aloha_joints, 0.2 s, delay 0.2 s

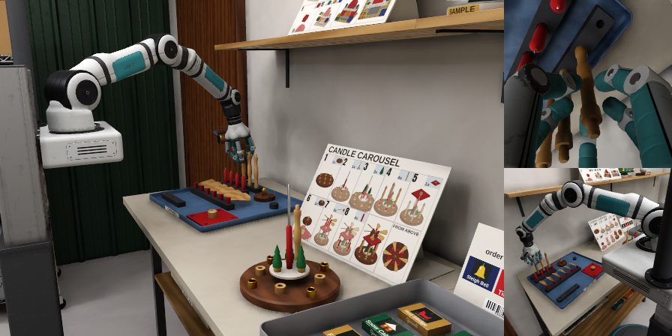R joints -31 65 57 -9 50 47, 708 357 129, 19 -3 -98, 97 -18 19, 30, tips 0 -23 146, 22 -7 147, 14 19 146, -14 19 146, -22 -7 146. Torso joints 816. Base. Camera -14 -1367 506, 39 89 -22, 91 -41 -2
[-0.544, 1.129, 0.998, -0.163, 0.874, 0.824, 0.19, 0.000, -0.023, 0.146, 0.022, -0.007, 0.147, 0.014, 0.019, 0.146, -0.014, 0.019, 0.146, -0.022, -0.007, 0.146, 0.816, 0.000, 0.000, 0.000]

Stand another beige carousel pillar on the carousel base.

[-0.545, 1.134, 0.996, -0.164, 0.871, 0.825, 0.18, 0.000, -0.022, 0.146, 0.020, -0.007, 0.147, 0.013, 0.018, 0.146, -0.013, 0.018, 0.146, -0.021, -0.007, 0.146, 0.816, 0.000, 0.000, 0.000]
